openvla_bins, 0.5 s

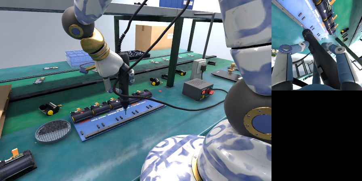R -47 -26 543, 36 54 76, 42 -82 38, 36, tips 0 -32 145, 18 12 148, -22 11 148. Base. Camera 399, 3 -90 -44

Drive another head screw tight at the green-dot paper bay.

128 137 131 128 128 128 38 128 128 128 128 128 128 128 128 128 128 128 128
